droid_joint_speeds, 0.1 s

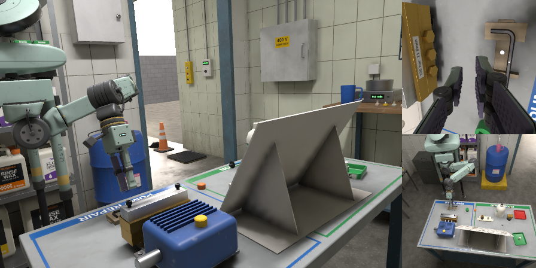R joints -73 109 81 123 83 70 48, 699 30 98, 36 -8 -93, -91 20 -37, 15. Torso joints 589. Base. Camera 1292 -413 361, -60 77 -20, 80 60 -6

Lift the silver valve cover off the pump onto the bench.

[1.03, -0.05, 0.11, -1.47, -0.37, 0.95, 0.52, 0.56, 0.004, 0.000, 0.000, 0.00]
